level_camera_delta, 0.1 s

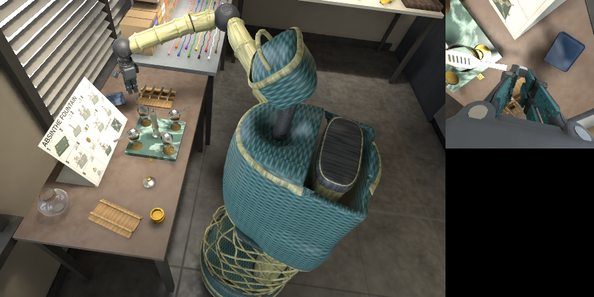R -396 946 1105, -1 100 1, -54 -1 84, 16. Base. Camera 1869, 6 78 62, 100 -7 0

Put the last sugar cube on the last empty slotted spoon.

R532477464499496500497 B500500500
